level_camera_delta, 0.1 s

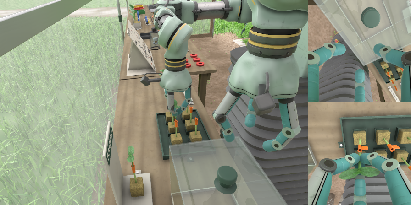R 44 377 535, 0 100 0, 45 0 89, 0, tips 0 -9 147, 8 4 147, -6 4 147. L 153 250 274, 0 100 0, -100 0 -9, 54, tips 0 35 147, 30 -18 147, -31 -17 147. Base. Camera 539, -4 54 84, 100 7 0

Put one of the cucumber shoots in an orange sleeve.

R500510501497510497499t500504498i497498498m505496498 L500500500500500500501t500500500i500500500m500500500 B500500500
